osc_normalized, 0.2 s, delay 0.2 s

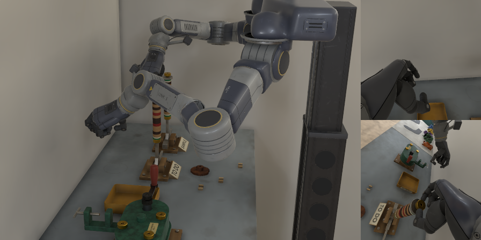R 427 -118 294, -1 -1 -100, 18 98 -1, 10, tips 17 28 107, 18 63 108, 7 43 67, -10 40 59, -21 40 54. L 523 152 253, 14 -48 -86, -96 -28 0, 24, tips 16 -19 106, 17 -74 108, 7 -43 74, -10 -40 66, -21 -39 59. Base. Camera 130 1460 782, 13 -93 -34, -99 -14 1

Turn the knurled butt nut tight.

[-0.002, -0.001, -0.001, -0.002, 0.008, -0.502, 1.00, 0.000, 0.000, 0.000, 0.000, 0.000, 0.000, 0.000, 0.006, -0.009, 0.000, 0.005, -0.009, 0.000, 0.000, 0.000, 0.000, 0.000, 0.000, 0.000, 0.000, 0.000, 0.49, 0.000, 0.000, 0.000, 0.000, 0.000, 0.000, 0.000, 0.000, 0.000, 0.000, 0.000, 0.000, 0.000, 0.000, 0.000, 0.000, 0.000, 0.000]
